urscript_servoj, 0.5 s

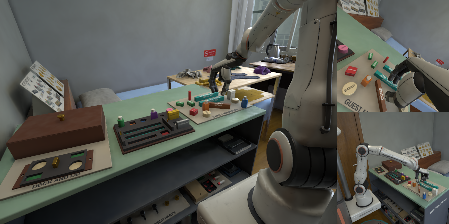R joints 35 8 108 28 44 -75, 594 -241 104, 4 0 -100, 100 5 4, 35, tips 21 38 176, 34 94 178, 9 95 178, -14 57 94, -30 55 84. Torso joints 413. Base. Camera -72 372 419, 81 -38 -44, -44 -90 -5
servoj([0.6025, 0.1472, 1.8842, 0.4855, 0.7618, -1.3045])
rq_move(190)
set_thumb([0.021, 0.038, 0.176])
set_index([0.034, 0.094, 0.178])
set_middle([0.009, 0.095, 0.178])
set_ring([-0.014, 0.057, 0.094])
set_little([-0.030, 0.055, 0.084])
set_torso([0.413])
set_base([0.000, 0.000, 0.0000])

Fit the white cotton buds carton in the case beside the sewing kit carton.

servoj([0.7171, 0.4016, 1.5400, 0.4159, 0.9200, -1.4026])
set_ring([-0.014, 0.057, 0.093])
